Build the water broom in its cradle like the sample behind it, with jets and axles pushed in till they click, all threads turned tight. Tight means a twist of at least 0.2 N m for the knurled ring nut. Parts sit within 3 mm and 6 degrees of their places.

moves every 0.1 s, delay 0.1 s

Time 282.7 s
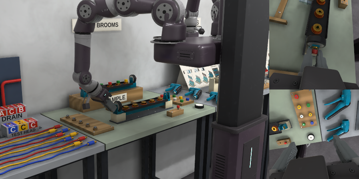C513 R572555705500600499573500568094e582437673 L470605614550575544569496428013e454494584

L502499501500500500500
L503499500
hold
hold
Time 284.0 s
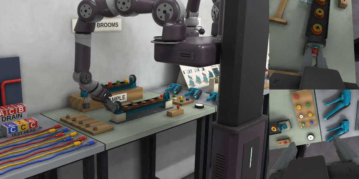C513 R573555706500600499573501568094e582437673 L470605614550575543569496427013e454494584

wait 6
L501499499500500500510
L501499499500500500509
hold
L498500497
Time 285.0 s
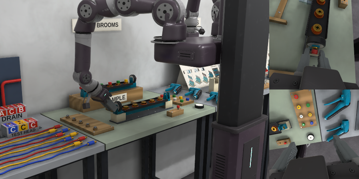C513 R573555706500600499573501568094e582437673 L470604614550575543569496427022e454494584

L496500493501500499500
L494500492
L494500492
hold
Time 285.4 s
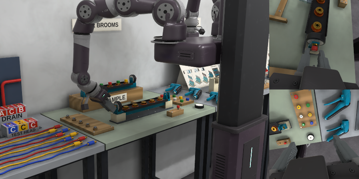C513 R573555706500600499573501568094e582437673 L468605612550574544569496427022e453495581

L499499498
hold
L500499499500500500478
L501499499
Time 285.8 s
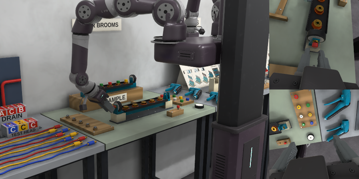C513 R573555706500600499573501568094e582437673 L468605611550574544569496427022e453495580

hold
hold
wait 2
L503499502
L505499504
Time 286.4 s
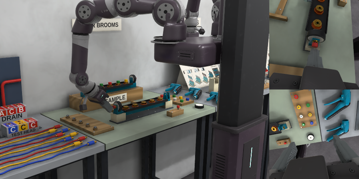C513 R573555706500600499573501568094e582437673 L468605611550574544569496427000e453495580

L506499505
L507499505
L509500506
L510500507
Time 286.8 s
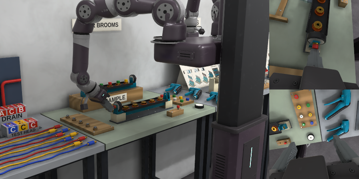C513 R573555705500600499573500568094e582437673 L469605612550575544569497428000e453494582

L511500506
hold
hold
hold
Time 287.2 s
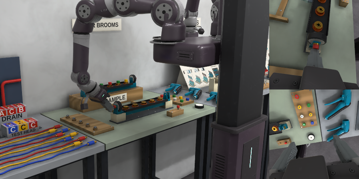C513 R572555705500600499573500568094e582437673 L468605613549575544569497428000e454494583

hold
hold
R498508502500508500460 L505500500
R491516503500517500460 L497499492500500499540
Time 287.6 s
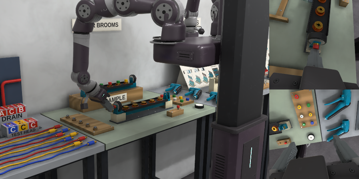C513 R572555705500600499574500568094e582438674 L468605613549575544569497428000e454494582

R483527504500529501460 L483495483499500501540
R476535503501539501478 L471488474497500503540
R471542501501546500500 L470477472493500508529
R469544502501549500500 L475468475488501512500
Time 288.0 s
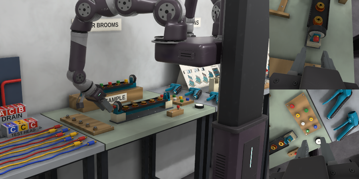C513 R565568707500600499596500527032e573449681 L461601606547578541569497428054e452488575

R470545504501549501500 L479463479487501513500
R472545505501549502500 L483464482487501512500
R474546505501549502500 L487472486490501510500
R476545503501546501500 L491481490493500507500
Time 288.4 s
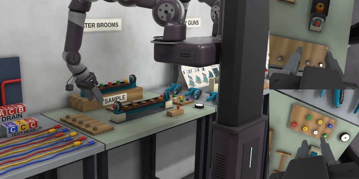C513 R552587709501600499591499458032e563468686 L452587597532591527570497428060e456468575

R482541502501531501500 L495490494
R489537501501515501500
R495529500
R499521500
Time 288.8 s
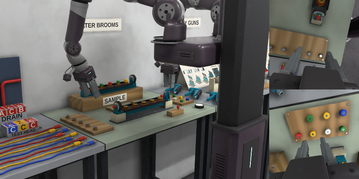C513 R545604710501600499568499427032e558483688 L449584595528593523570497429060e457465575

R500511500
hold
R501500499
hold
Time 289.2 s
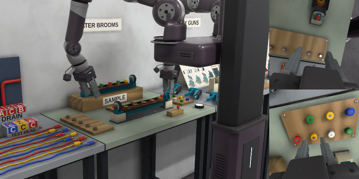C513 R545609710500600500569500427032e558486689 L450584595528593523570497429060e457465575

hold
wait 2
R502498500
hold
hold
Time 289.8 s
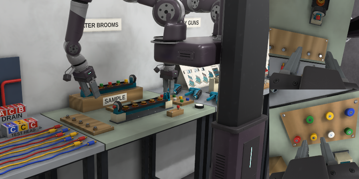C513 R545608710500600500569500427032e558486689 L450584595528593523570497429060e457465575

hold
R501505500
R501511500
R501514501
R501514501
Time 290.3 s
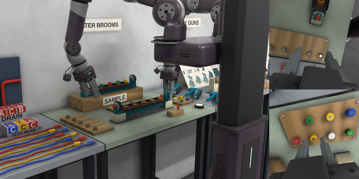C513 R545612710500600500569500427032e558490689 L450584595528593523570497429060e457465575

R501513500
R502511499
hold
R501501500
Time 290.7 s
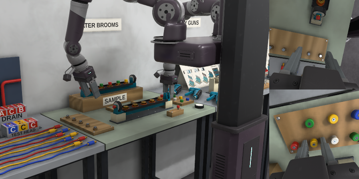C513 R546617711500600500569500427032e558494689 L450584595528593523570497429060e457465575

hold
R500499499500500500468
hold
R501499500
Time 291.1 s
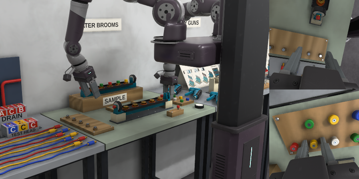C513 R545617711500600500569500427018e558494689 L450584595528593523570497429060e457465575

hold
hold
hold
R501490499
R501479498
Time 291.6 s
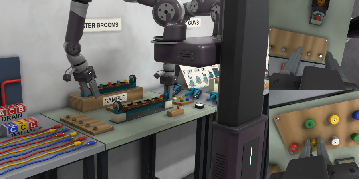C513 R546617711500600500569500427018e558493689 L450584595528593523570497429060e457465575

R498466491
R494460483
R489464468
R485474455
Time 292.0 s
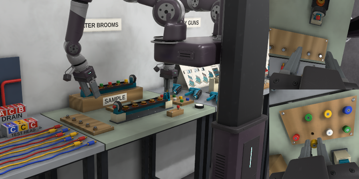C513 R544603706500600501569501427018e555478685 L450584595528593523570497428060e457465575

R482480449
R482481447
R482482446
R483485447
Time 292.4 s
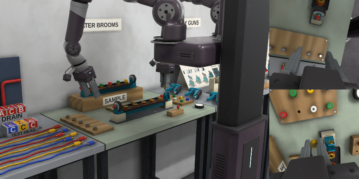C513 R537594685500600501569500427018e546468672 L450584595528593523570497428060e457465575

R485497453
R488510462
R493518476
R499519489e494519493 Le499501500
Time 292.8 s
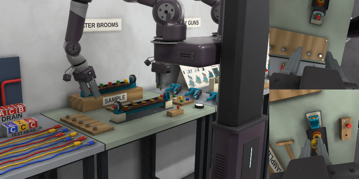C513 R530594668501600500569499427018e538469662 L450584595528593523570497429060e457465575

R502512497
hold
R501499500
hold
